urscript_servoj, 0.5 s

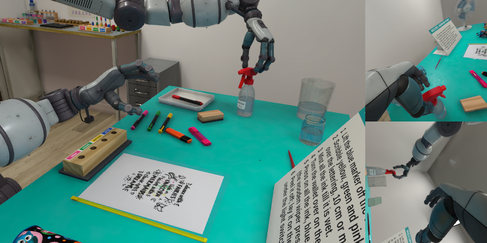R joints 59 15 -86 105 -79 -69 52, 608 210 179, 99 -10 -8, 13 64 76, 83, tips 21 6 153, 33 109 155, 9 110 155. L joints 82 43 -15 41 71 -86 -51, 841 613 196, -10 -15 -98, -83 55 0, 44, tips 21 -26 153, 34 -90 154, 9 -90 155. Torso joints 468. Base. Camera 961 -459 450, -30 85 -43, 93 35 4
servoj([1.0219, 0.2570, -1.5035, 1.8388, -1.3731, -1.1999, 0.9019]) # right
rq_move(76) # right
set_thumb([0.021, 0.006, 0.153]) # right
set_index([0.033, 0.109, 0.155]) # right
set_middle([0.009, 0.110, 0.155]) # right
servoj([1.4347, 0.7536, -0.2631, 0.7117, 1.2424, -1.5077, -0.8980]) # left
rq_move(161) # left
set_thumb([0.021, -0.026, 0.153]) # left
set_index([0.034, -0.090, 0.154]) # left
set_middle([0.009, -0.090, 0.155]) # left
set_torso([0.468])
set_base([0.000, 0.000, 0.0000])

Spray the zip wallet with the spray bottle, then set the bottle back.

set_index([0.033, 0.110, 0.155]) # right
servoj([1.4095, 0.7477, -0.2563, 0.7150, 1.2451, -1.4892, -0.9079]) # left
set_index([0.034, -0.089, 0.154]) # left
set_middle([0.009, -0.089, 0.155]) # left
set_base([0.000, 0.000, 0.0001])
